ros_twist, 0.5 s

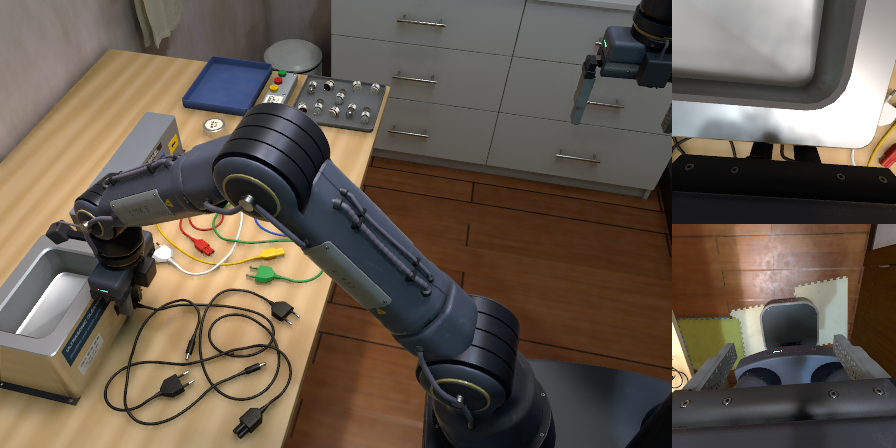R 377 24 1224, 0 0 -100, 0 -100 0, 110. L 161 714 939, 1 14 -99, 100 -7 0, 19. Camera -342 304 1712, 68 11 -73, 16 -99 0

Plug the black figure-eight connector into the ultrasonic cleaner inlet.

right_twist: {linear: {x: 0.000, y: -0.006, z: 0.000}, angular: {x: 0.00, y: 0.00, z: 0.00}}
right_gripper: {position: 0.110}
left_twist: {linear: {x: 0.001, y: 0.002, z: 0.002}, angular: {x: 0.01, y: 0.00, z: 0.00}}
left_gripper: {position: 0.042}
